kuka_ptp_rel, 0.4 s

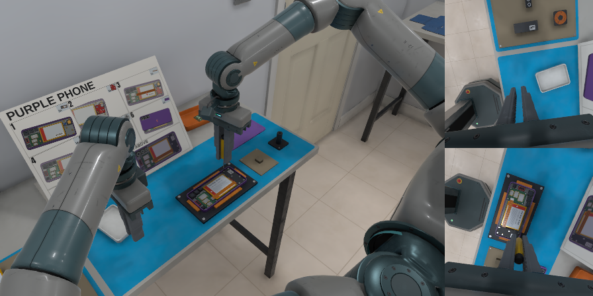R joints 119 5 -115 94 -61 69 157, 559 58 927, 0 0 -100, 99 16 0, 14. L joints 101 64 -87 115 -80 99 -39, 514 372 939, 0 0 -100, 100 -2 0, 13. Torso joints 580. Base. Camera 83 537 1545, 53 -53 -66, -70 -71 0

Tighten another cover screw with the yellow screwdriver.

R: PTP_REL {A1 -5.12, A2 2.07, A3 7.27, A4 0.05, A5 -5.78, A6 6.32, A7 -45.65}
R: GRIP(0.1)
L: PTP_REL {A1 0.00, A2 0.08, A3 0.02, A4 0.14, A5 -0.01, A6 -0.02, A7 0.06}
